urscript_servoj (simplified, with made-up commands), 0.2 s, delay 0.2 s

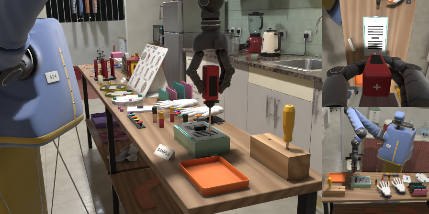R joints 134 25 -126 96 -72 37 123, 791 -158 1073, -1 1 -100, 85 52 -1, 35, tips 0 -29 175, 15 29 178, -15 29 178. Torso joints 552. Base. Camera 950 -1260 1300, -27 93 -25, 96 27 -4
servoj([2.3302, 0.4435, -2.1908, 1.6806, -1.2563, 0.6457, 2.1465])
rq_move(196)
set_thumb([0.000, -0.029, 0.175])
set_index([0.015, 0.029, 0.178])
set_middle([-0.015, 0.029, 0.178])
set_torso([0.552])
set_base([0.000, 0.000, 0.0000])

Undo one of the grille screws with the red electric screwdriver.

servoj([2.3514, 0.4111, -2.1151, 1.7528, -1.2462, 0.6655, 2.2776])
rq_move(221)
set_thumb([0.000, -0.001, 0.164])
set_index([0.015, 0.005, 0.170])
set_middle([-0.015, 0.006, 0.170])
set_base([0.000, 0.000, 0.0001])
